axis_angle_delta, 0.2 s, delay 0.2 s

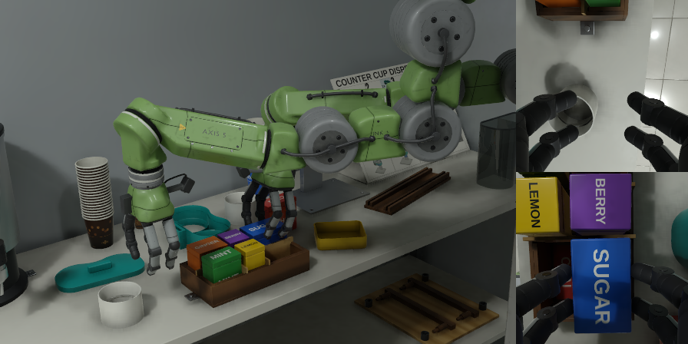R 404 322 85, 0 23 -97, 100 0 0, 52, tips 18 -34 146, 18 34 146, -18 34 146, -18 -34 146. L 342 614 135, 9 -1 -100, -100 1 -9, 45, tips 19 30 147, 18 -31 147, -18 -30 146, -18 31 147. Base. Camera -712 1098 718, 77 -53 -35, -58 -82 -4

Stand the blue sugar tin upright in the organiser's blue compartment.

right position: 2.8 -2.7 4.5; rotation: -0.91 -0.10 0.39 3.6; gripper: 6.9; thumb: 0.0 -0.9 0.0; index: 0.0 0.9 0.0; middle: 0.0 0.9 0.0; ring: 0.0 -1.0 0.0
left position: 0.0 0.0 0.0; gripper: 4.5; thumb: 0.0 0.0 0.0; index: 0.0 0.0 0.0; middle: 0.0 0.0 0.0; ring: 0.0 0.0 0.0
base: 0.0 0.0 0.0
